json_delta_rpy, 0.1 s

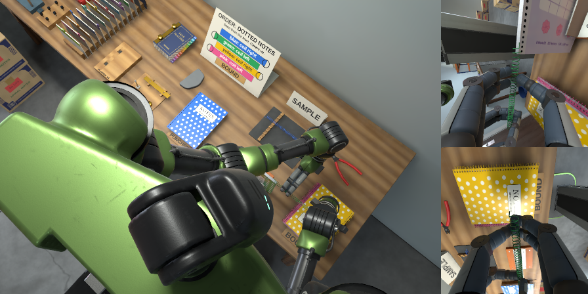R 377 -148 143, 0 1 -100, -100 2 0, 0, tips 0 0 142, 12 2 145, -12 3 145. L 385 -26 165, -86 4 -50, 50 -2 -86, 8, tips 0 12 144, 12 -13 146, -12 -13 146. Base. Camera 33 -53 1336, 26 23 -94, 65 -76 -1

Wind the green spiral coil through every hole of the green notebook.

{"left": {"rotation": {"roll": 0.0, "pitch": 1.6, "yaw": -0.1}, "grip": 0.00}}
